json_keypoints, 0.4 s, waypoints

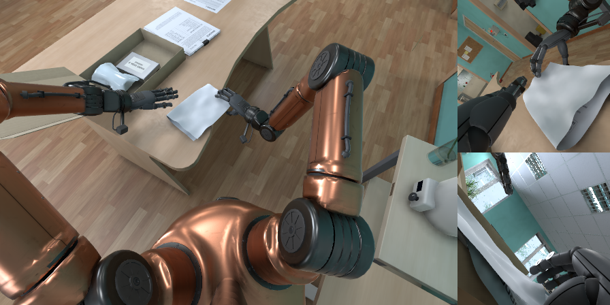R 548 -133 759, 65 44 -62, 52 34 78, 68, tips 13 -1 104, 18 79 106, 3 79 105, -11 80 102. L 520 97 822, 9 -19 -98, -40 89 -21, 25, tips 47 -87 63, 22 -121 82, 3 -129 85, -15 -123 81. Camera 41 -16 1400, 43 -12 -90, -26 -97 0
{"right": {"points": [470.2, -185.2, 833.2, 525.8, -147.9, 724.3, 571.2, -117.8, 793.2], "thumb": [12.5, -1.2, 104.3], "index": [17.9, 79.2, 105.5], "middle": [3.1, 79.3, 105.4], "ring": [-10.7, 80.0, 102.3]}, "left": {"points": [508.9, 119.9, 939.6, 510.8, 117.4, 817.6, 528.8, 76.9, 827.1], "thumb": [46.8, -87.0, 62.6], "index": [22.0, -120.6, 81.6], "middle": [3.4, -129.3, 85.4], "ring": [-14.5, -122.5, 81.3]}}

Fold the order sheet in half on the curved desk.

{"right": {"points": [481.6, -177.0, 836.0, 535.7, -141.3, 725.9, 581.9, -110.2, 793.7], "thumb": [12.6, -1.4, 104.3], "index": [17.9, 79.2, 105.4], "middle": [3.2, 79.4, 105.4], "ring": [-10.6, 80.2, 102.3]}, "left": {"points": [508.9, 119.7, 939.6, 510.9, 117.2, 817.5, 528.8, 76.8, 827.0], "thumb": [46.5, -86.8, 63.1], "middle": [3.4, -129.3, 85.5], "ring": [-14.5, -123.3, 80.7]}}
